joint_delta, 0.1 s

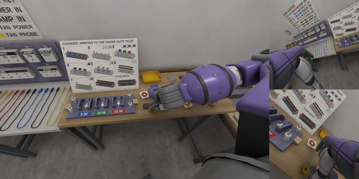R joints 84 78 -96 143 19 -82 98, 355 -280 50, -2 -7 -100, 93 -36 0, 34, tips 15 13 109, 15 81 110, 6 44 74, -10 40 66. L joints 125 116 -46 138 112 -94 27, 240 360 377, 0 0 -100, -100 0 0, 96, tips 15 12 123, 21 -106 124, 4 -106 125, -13 -107 122. Torso joints 442. Base. Head -32 49. Camera 148 -41 503, 56 -35 -75, -53 -85 0

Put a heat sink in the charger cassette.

R470580490494470566495501t500500500i500500500m500500500r500500500 L499499500500499500500500 E501499
